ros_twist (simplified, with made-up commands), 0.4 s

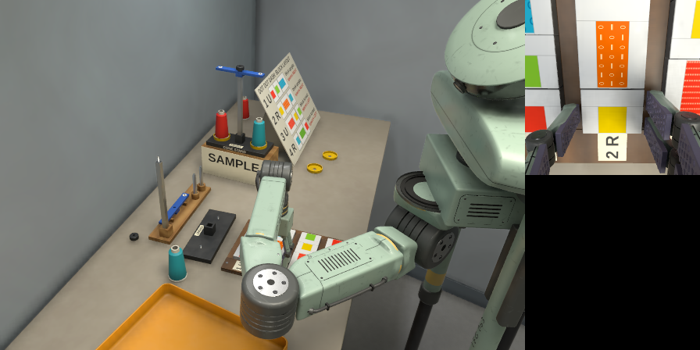R 520 -156 32, 0 1 -100, -96 27 0, 60. Base. Camera 526 753 859, 2 -84 -54, -100 -5 3

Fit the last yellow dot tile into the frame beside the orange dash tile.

twist: {linear: {x: 0.004, y: 0.022, z: 0.087}, angular: {x: 0.00, y: 0.00, z: 0.00}}
gripper: {position: 0.060}
cmd_vel: {linear: {x: 0.000, y: 0.000}, angular: {z: 0.000}}
